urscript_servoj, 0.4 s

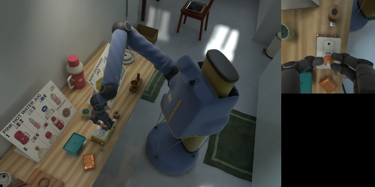R joints 137 9 -116 98 -67 45 37, 685 85 111, -3 0 -100, -77 64 2, 18, tips 0 -23 158, 15 17 160, -15 18 160. Torso joints 376. Camera 718 788 1296, -23 -59 -78, -96 28 6
servoj([2.3971, 0.1624, -2.0167, 1.7168, -1.1682, 0.7843, 0.6408])
rq_move(224)
set_thumb([0.000, -0.023, 0.158])
set_index([0.015, 0.017, 0.160])
set_middle([-0.015, 0.018, 0.160])
set_torso([0.376])

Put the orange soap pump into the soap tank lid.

servoj([2.3721, 0.1672, -2.0215, 1.7424, -1.1424, 0.7474, 0.6687])
rq_move(249)
set_thumb([0.000, -0.016, 0.156])
set_index([0.015, 0.010, 0.158])
set_middle([-0.015, 0.013, 0.158])
